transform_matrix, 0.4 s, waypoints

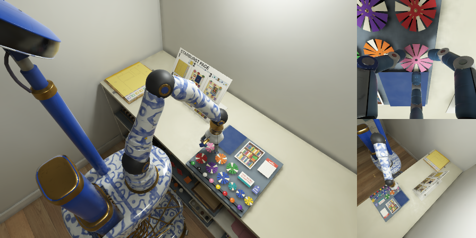R 431 -109 66, 0 0 -100, 50 87 0, 43, tips 0 -29 146, 26 15 147, -26 15 147. Base. Camera -58 -382 983, 42 45 -79, 73 -68 0
matrix: -0.867 0.498 0.000 0.431 0.498 0.867 0.001 -0.109 0.001 0.001 -1.000 0.066; gripper: 0.043; thumb: 0.000 -0.029 0.146; index: 0.026 0.015 0.147; middle: -0.026 0.015 0.147
base: 0.000 0.000 0.000

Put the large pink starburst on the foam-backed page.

gripper: 0.028; thumb: 0.000 -0.024 0.145; index: 0.021 0.012 0.145; middle: -0.020 0.011 0.145
base: 0.000 0.014 0.000
